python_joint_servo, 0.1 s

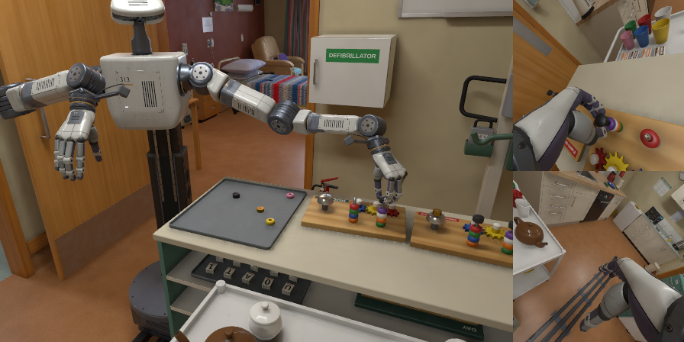R joints 89 13 -76 86 -127 90 -112, 624 20 298, 0 0 -100, 100 0 0, 96, tips 15 -12 123, 21 106 124, 4 106 125, -13 107 122, -28 104 102. L joints 33 61 19 35 50 -64 -31, 452 821 121, 0 -1 -100, -90 -44 0, 22, tips 15 -27 125, 25 -63 126, 6 -64 126, -10 -43 56, -22 -42 51. Torso joints 763. Base. Camera 1474 485 640, -92 -5 -39, -4 100 -2
right.servo_j([1.545, 0.233, -1.328, 1.500, -2.224, 1.576, -1.959])
right.gripper.move(0.096)
right.move_thumb(0.015, -0.012, 0.123)
right.move_index(0.021, 0.106, 0.124)
right.move_middle(0.004, 0.106, 0.125)
right.move_ring(-0.013, 0.107, 0.122)
right.move_little(-0.028, 0.104, 0.102)
left.servo_j([0.571, 1.063, 0.337, 0.616, 0.873, -1.112, -0.548])
left.gripper.move(0.022)
left.move_thumb(0.015, -0.027, 0.125)
left.move_index(0.025, -0.063, 0.126)
left.move_middle(0.006, -0.064, 0.126)
left.move_ring(-0.010, -0.043, 0.056)
left.move_little(-0.022, -0.042, 0.051)
torso.move(0.763)
base.move(0.000, 0.000, 0.000)

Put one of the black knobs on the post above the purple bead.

right.servo_j([1.542, 0.234, -1.329, 1.500, -2.226, 1.573, -1.959])
left.servo_j([0.456, 0.979, 0.443, 0.834, 0.545, -1.124, -0.047])
left.gripper.move(0.030)
left.move_thumb(0.016, -0.022, 0.125)
left.move_index(0.024, -0.070, 0.126)
left.move_middle(0.006, -0.069, 0.126)
left.move_ring(-0.010, -0.044, 0.056)
left.move_little(-0.021, -0.041, 0.051)
torso.move(0.765)
